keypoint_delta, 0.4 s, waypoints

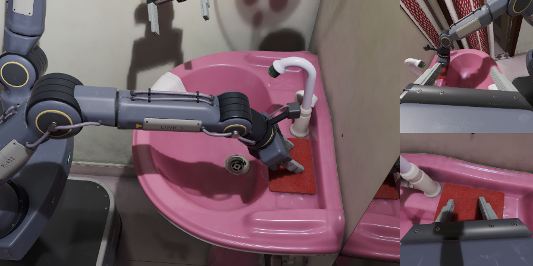R 208 744 556, 65 75 13, 19 0 -98, 55. L -42 544 774, 11 39 -91, -92 39 6, 110. Camera 765, 0 77 64, 100 0 0

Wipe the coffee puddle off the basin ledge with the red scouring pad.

R498503457498501505500501496 L499500500
